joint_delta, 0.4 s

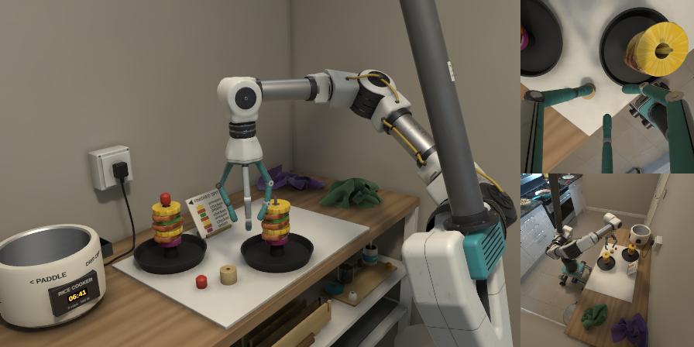R joints 145 19 -106 83 -55 92 45, 567 26 973, -1 -1 -100, -97 -24 1, 56, tips 0 -34 199, 30 17 199, -30 17 199. Torso joints 134. Base. Camera -104 776 1411, 61 -73 -31, -77 -63 -4

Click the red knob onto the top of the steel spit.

R421387493397463451436491t500504500i496498500m505498500 B500500500
